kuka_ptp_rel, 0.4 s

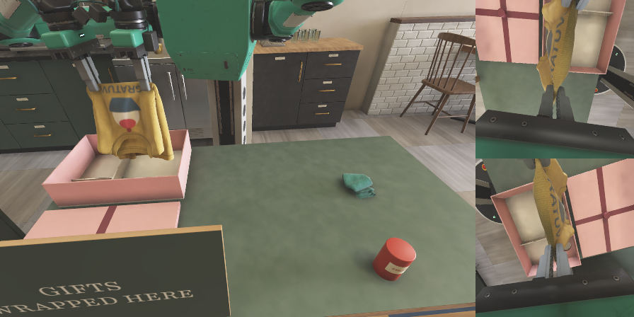R joints 92 42 -74 110 100 -102 -30, 524 -160 355, -1 7 -100, 98 19 0, 7. L joints 107 16 -91 101 107 -89 5, 502 -33 356, 0 -2 -100, -98 -18 1, 7. Torso joints 624. Base. Camera 985 304 541, -77 -18 -61, -21 98 -2

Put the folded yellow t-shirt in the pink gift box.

R: PTP_REL {A1 -0.44, A2 0.92, A3 0.04, A4 -0.83, A5 -0.37, A6 -0.64, A7 -5.56}
R: GRIP(6.0)
L: PTP_REL {A1 0.82, A2 -1.77, A3 -1.06, A4 -0.19, A5 0.11, A6 1.53, A7 5.65}
L: GRIP(6.3)
SET_torso({t1 1.1})
